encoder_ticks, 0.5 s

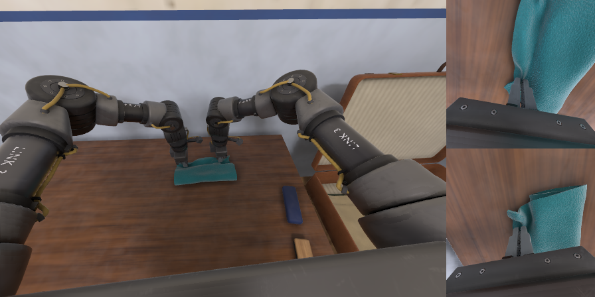R joints 94 -2 -121 72 -61 12 73, 572 -37 147, 2 0 -100, -100 -6 -2, 3. L joints 96 11 -122 85 -59 7 78, 560 130 146, 2 0 -100, -100 -6 -2, 4. Torso joints 698. Base. Head -6 49. Camera 129 -8 731, 65 -7 -75, -10 -100 0
3118,2022,669,2867,1359,2183,2878,3,3138,2175,657,3019,1376,2128,2939,4,698,0,0,2048,1983,2603

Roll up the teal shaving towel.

3186,2071,724,3044,1327,2093,2988,0,3216,2206,679,3181,1356,2053,3042,4,697,0,0,2048,1983,2603
